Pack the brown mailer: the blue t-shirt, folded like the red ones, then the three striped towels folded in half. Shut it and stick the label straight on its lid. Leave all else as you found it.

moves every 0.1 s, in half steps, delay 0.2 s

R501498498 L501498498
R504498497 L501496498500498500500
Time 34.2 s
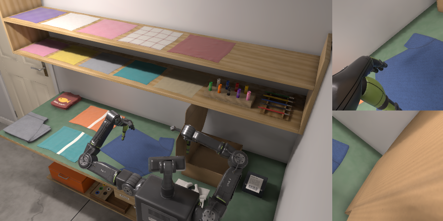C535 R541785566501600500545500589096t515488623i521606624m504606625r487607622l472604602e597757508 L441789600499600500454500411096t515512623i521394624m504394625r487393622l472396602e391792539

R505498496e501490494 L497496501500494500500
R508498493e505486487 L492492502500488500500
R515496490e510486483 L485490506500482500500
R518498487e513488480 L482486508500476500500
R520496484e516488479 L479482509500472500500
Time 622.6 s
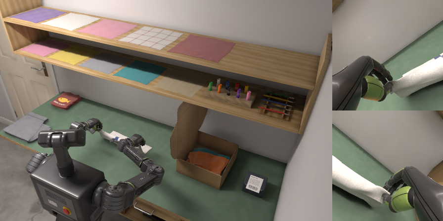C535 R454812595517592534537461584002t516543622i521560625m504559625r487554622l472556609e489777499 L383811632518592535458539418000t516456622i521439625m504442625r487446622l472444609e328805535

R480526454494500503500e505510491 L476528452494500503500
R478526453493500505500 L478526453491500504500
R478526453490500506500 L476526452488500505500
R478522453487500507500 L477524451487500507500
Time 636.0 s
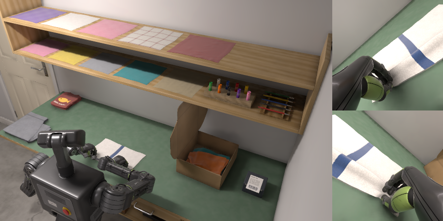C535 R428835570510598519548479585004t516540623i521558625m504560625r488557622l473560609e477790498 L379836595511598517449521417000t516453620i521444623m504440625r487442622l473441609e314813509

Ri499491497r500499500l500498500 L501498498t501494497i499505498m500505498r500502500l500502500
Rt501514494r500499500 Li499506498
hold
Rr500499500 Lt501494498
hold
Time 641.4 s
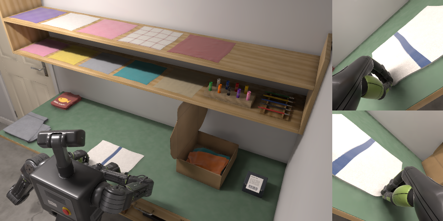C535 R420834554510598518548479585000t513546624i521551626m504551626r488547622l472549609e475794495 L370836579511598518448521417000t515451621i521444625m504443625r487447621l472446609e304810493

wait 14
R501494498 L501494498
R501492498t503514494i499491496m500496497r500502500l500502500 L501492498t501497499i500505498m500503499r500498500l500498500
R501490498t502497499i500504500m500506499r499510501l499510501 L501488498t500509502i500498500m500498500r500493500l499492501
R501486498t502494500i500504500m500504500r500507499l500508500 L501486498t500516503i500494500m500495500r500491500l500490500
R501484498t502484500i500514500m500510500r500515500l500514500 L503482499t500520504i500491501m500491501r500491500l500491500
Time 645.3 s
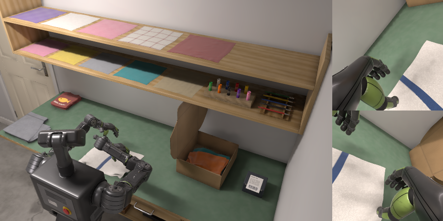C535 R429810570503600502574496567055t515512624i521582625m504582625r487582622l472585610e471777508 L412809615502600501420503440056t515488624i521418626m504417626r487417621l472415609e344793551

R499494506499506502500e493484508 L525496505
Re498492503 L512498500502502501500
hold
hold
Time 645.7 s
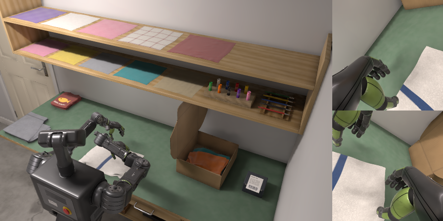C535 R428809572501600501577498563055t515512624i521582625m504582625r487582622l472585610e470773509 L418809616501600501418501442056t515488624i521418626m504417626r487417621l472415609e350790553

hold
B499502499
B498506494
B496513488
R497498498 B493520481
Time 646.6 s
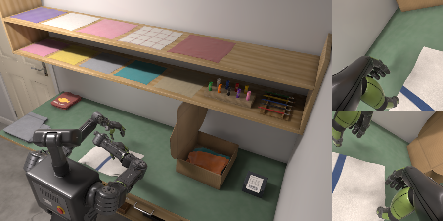C535 R426809571501600501581498558055t515512624i521582625m504582625r487582622l472585610e461773505 L419809616501600501415501448056t515488624i521418626m504417626r487417621l472415609e345790558

B484549455
B483553451
B482557448
B481560447
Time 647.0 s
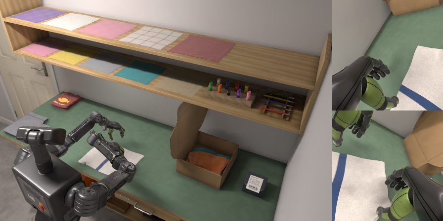C535 R419809570502600501588498547055t515512624i521582625m504582625r487582622l472585610e445773500 L418809615501600501409502459056t515488624i521418626m504417626r487417621l472415609e337790567

B480562445
B480562444
B480563443
B480562443
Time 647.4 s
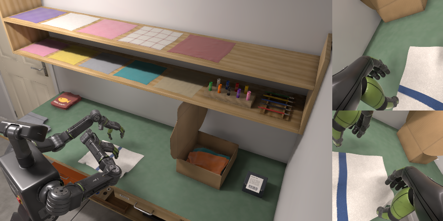C535 R411809570502600501595498532055t515512624i521582625m504582625r487582622l472585610e425773496 L417809614501600501403502474056t515488624i521418626m504417626r487417621l472415609e330790580

B481561445
B482559447
B482556450
B483552453
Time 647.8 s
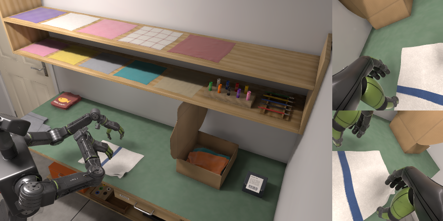C535 R403809571502600500599498516055t515512624i521582625m504582625r487582622l472585610e405773496 L416809614502600501400502491056t515488624i521418626m504417626r487417621l472415609e325790595

L500496496 B484547457
B486542462
B488536467
B490530472
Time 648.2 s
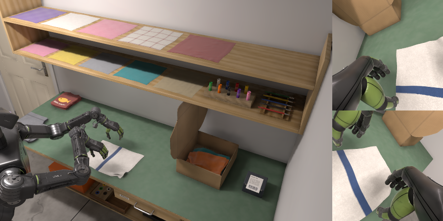C535 R396809573502600500600498502055t515512624i521582625m504582625r487582622l472585610e388773498 L415809614502600500400502505056t515488624i521418626m504417626r487417621l472415609e322790607

B492524478
B494517485
B496510491
hold
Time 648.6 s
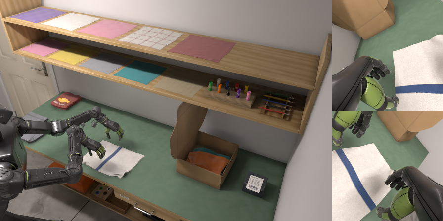C535 R393809574502600500600498494055t515512624i521582625m504582625r487582622l472585610e380773500 L415809613502600500401502513056t515488624i521418626m504417626r487417621l472415609e322790613

hold
hold
hold
hold
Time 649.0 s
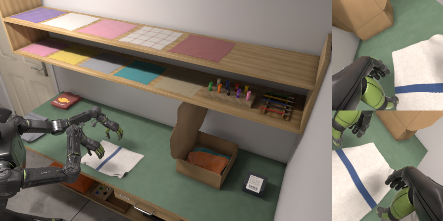C535 R392809574502600500600498493055t515512624i521582625m504582625r487582622l472585610e379773500 L415809613502600500401501514056t515488624i521418626m504417626r487417621l472415609e322790613

hold
hold
hold
R501504498 L500504496
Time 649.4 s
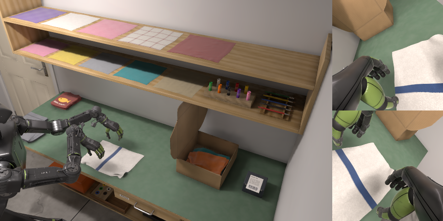C535 R392809574502600500600498493055t515512624i521582625m504582625r487582622l472585610e379773500 L415809613502600500401502514056t515488624i521418626m504417626r487417621l472415609e321790614

R503512499e502494501 L500512496
R506526501e504488500 L501526494
R511538504e504488500 L505538491
R516548504500502500500e503490504 L507550488500502500500
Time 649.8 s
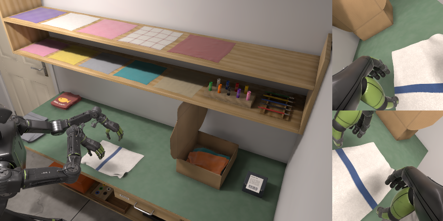C535 R393812575502600500600498493055t515512624i521582625m504582625r487582622l472585610e380772500 L415812613502600500401502514056t515488624i521418626m504417626r487417621l472415609e321791613

R516554504e498498503 L507558488
R516556504e492512507 L507560488
R515556506502502501500e486520508 L508558486
R515552506 L507552488
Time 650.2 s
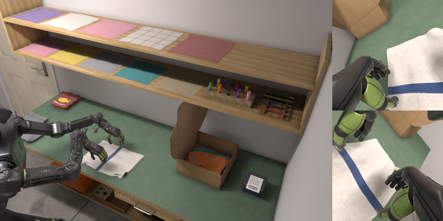C535 R396823576502600499600498493055t515512624i521582625m504582625r487582622l472585610e379772501 L417823611501600500401501515056t515488624i521418626m504417626r487417621l472415609e320795610

R513542505 L505542491501502498500
R506532501 L502532492
R504518500501500498500 L501518494
R501506498 L500504496
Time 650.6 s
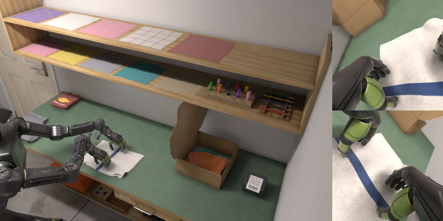C535 R400834578501600500600499492055t515512624i521582625m504582625r487582622l472585610e376776503 L419835609501600500401501516056t515488624i521418626m504417626r487417621l472415609e320798607

Rt501502500i500499500r500495500l500496500 Lt501499500m500501500r500504500l500504500
Rt501509500i500496500m500498500r500494500l500493500 Lt501491500i500504500m500503500r500506500l500507500
Rt502517498i500492499m500496499 Lt502483498i500508499m500505499
Rt502523497i500489499m501494499 L499502497t502477497i500511499m500506499
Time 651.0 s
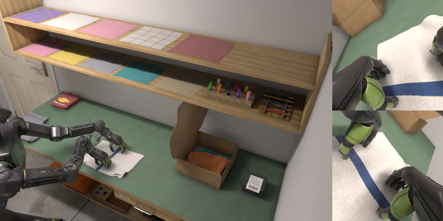C535 R400835578502600500600498492055t514511624i521581625m504582625r487580622l472582610e376777503 L419836609502600500401502516056t514489624i521418626m504418626r487419621l472417610e320798606

Ri500490499r500498500 L499502497498500499500t502478497i500510499m500506499r500503500l500502500
Rt502518497i500490499m500493500r500495500l500496500 Lt502483497i500509499m500507499r500505500l500505500
Rt501512498i499490499m500493500r500493500l500494500 Lt501488497i500509499m500508499r500507500l501507500
R497502496498500499500t501509498i499490499m500493500r500493500l500493500 Lt501490497i500509498m500508499r500507500l501507500
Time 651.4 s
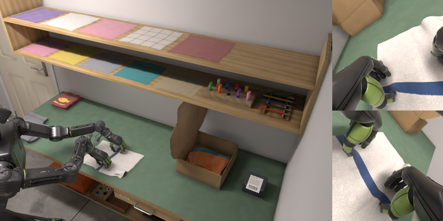C535 R400835578502600500600498491030t515529622i521573625m504576624r487576622l472578610e376777503 L419836609502600500401502516029t515470622i521428625m504424625r487424621l472422609e320798606

R495502497t500507498i499490498m500493499r500494500l500494500 Li500507499m500507500r500506500l500506500
R492500498500500500500t500506498i500490498m500494499r500495500l500495500 L496498500t500495499i500506499m500506500r500505500l500505500
Rm500494499r500496500l500495500 Lm500505500r500504500l500504500
R495500497t500503500i500493499r500496500 L496498500501500498500t500496499i500505499m500505499r500504500l500503500
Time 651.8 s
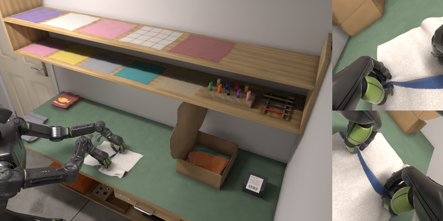C535 R401835578503600499600497491012t516540620i520566624m504569624r487568622l472570610e376777503 L419836609503600500401503516011t517460620i521435624m504432624r487432621l472431609e320798606

R497500496500500500500t500503500i500494499m500496500r500497500l500497499 Lt500495499i499506499m500505499r500504500l500503500
Rt500503499i500494499r500497500l500497499 Ll500503500
Rt500504499i500493499m500496500r500497500l500497500 Lt500495499i500506499m500504499r500503500l500503500
Rt500505499r500497500l500497500 Lt500494499i500506499l500503500
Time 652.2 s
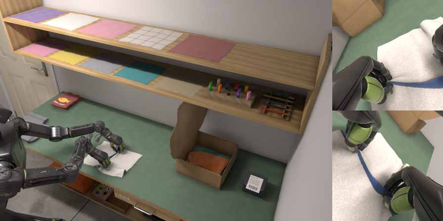C535 R400835578504600500600496491005t517543620i521562624m504565624r487563622l472565609e376777503 L419836609503600500401503516005t517458620i521438624m504437624r487437621l472435610e319799607

Ri499493498m500496499 Lm500503500r500502500
Rt500504499i499493498m500496499r500497500l500497500 Lt500496499r500502500l500502500
Rt499500500i500495499m500498500 Lt499500500i500505499r500503500l500502500
Rt499497502i500496500 Lt499502501i500503499m500501500l500502500
Rt499495502i500497500m500500501r500499500l500499500 Lt499504502i500502500m500500501
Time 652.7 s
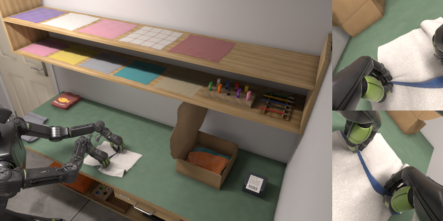C535 R400835578504600500600496491003t516544621i521561624m504561624r487559622l472561609e376777503 L419836609503600500401503516003t517457621i521439624m504440624r487440622l472439610e319799607

Rt499494502i500498500r500499500l500499500 Lt499505502i500501500m500499501l500501500
Rm500499501r500498500l500498500 Lt499505502r500501500l500501500
Rt499495502 Lt499504501l500502500
Lr500501500
Lt500503501
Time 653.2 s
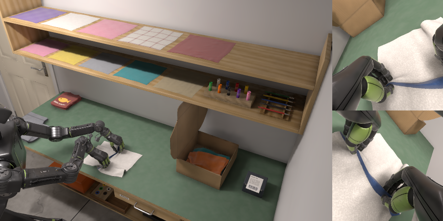C535 R401835578504600500600496491008t516538623i521561625m504561625r487556622l472558609e376777503 L419836609503600500401503516008t516462623i521439625m504440625r487443622l472442610e319798607

Rr500499500l500499500 Lt500503501i500500501
R495502497 Ll500499500
Rt500496501i500499500r500502500l500502500 Lt500504501r500498500l500497500
Rt500499501r501500500l501500500 Lt500501501i500501500r500501500l501500500
Rt500507498i500495499m500497499 Lt500493498i499505499m500502500l500501500
Rt501514495i500491497m500495498r500499500l500499500 Lt501485495i499508497m500504499
Rt501515494i499490497m500494498r500499500l500499500 Lt502482493i499510496m500505498
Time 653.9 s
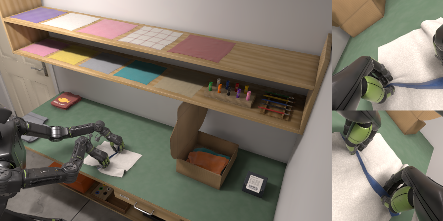C535 R400835578504600500600496491007t516538623i521561625m504561625r488556622l472558609e376777503 L419836609504600500401504516009t516464624i521440625m504440625r487443622l473441610e320798607

Rt501512495i499489496 Lr500501500l500501500
Rt501512495r500499500 L498500499
Rl500499500
hold
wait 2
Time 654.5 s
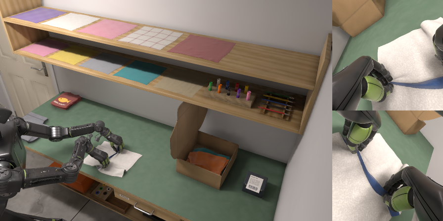C535 R400835578504600500600496491001t515543622i521560625m504558625r488555622l473556609e376777503 L419836609503600500401503516002t516459622i521441625m504443624r487445621l472443609e319798607

R497498498 L498496499
R497492498t502512495 L498492499
R497484498 L498484499
R497476496 L499474497
R500470496 L502466497
R499466497 L501464498
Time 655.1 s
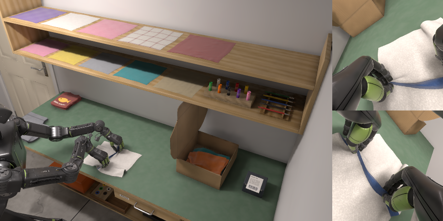C535 R400833578503600500600497491001t515543622i521560625m504558625r488555622l473556609e377776503 L419834609503600500401503516002t516458622i521441625m504443624r487445621l472443609e320798607

R499466497 L499466497
R499466497 L499464497
R499466497e508478502 L498464499
R499466497 L498464499
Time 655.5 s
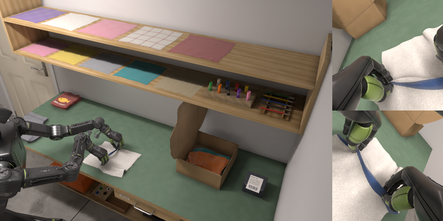C535 R400826578503600500600497491001t515543622i521560625m504558625r488555622l473556609e378773502 L419827609503600500401503516002t516458622i521441625m504443624r487445621l472443609e321796608

R497470496 L497470496
R499474497 L499474497
R499482497 L499480497
R497488498 L499486497
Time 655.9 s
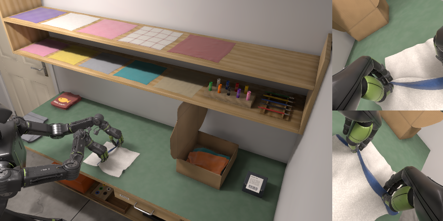C535 R400820578503600500600497491001t515543622i521560625m504558625r488555622l473556609e380769502 L419821609503600500401503516001t516458622i521441625m504443624r487445621l472443609e322794609

R497492496 L498492499
hold
hold
hold
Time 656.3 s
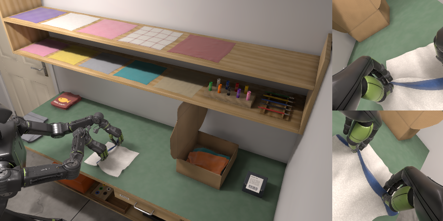C535 R400818578503600500600497491001t515543622i521560625m504558625r488555622l473556609e380769502 L419818609503600500401503516001t516458622i521441625m504443624r487445621l472443609e322793610

hold
R498494499 L499492497
R498486499 L499482497
R499474497e506478501 L497470496
R498464495e511462501 L497462496
R498454495e510460503 L499454497
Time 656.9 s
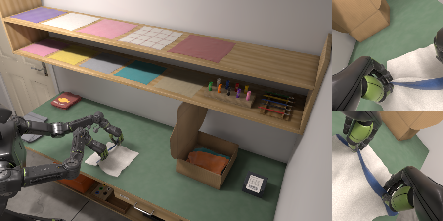C535 R400816578503600500600497492001t515543622i521560625m504558625r488555622l473556609e380766503 L419816609503600500401503516001t516458622i521441625m504443624r487445621l472443609e323793610

R497448496e508460502 L499448497
R500450496499496497500e509456500 L494448499499496497500
R502450492500492496500e512460491 L491448500498492495500
R503450490500488491500e513466484 L487450499499486493500
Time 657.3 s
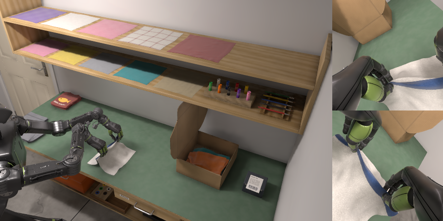C535 R400807578504600500600496492001t515543622i521560625m504558625r488555622l473556609e383757502 L419807609504600500401504515001t516458622i521441625m504443624r487445621l472443609e324789612

R506450490500484488500 L484450500500482488500
R507452488500482488500m500496498 L483454502500480488500
R507452488500482488500 L483454502498480487500
R506454490498480487500 L482452499498480487500t502487495
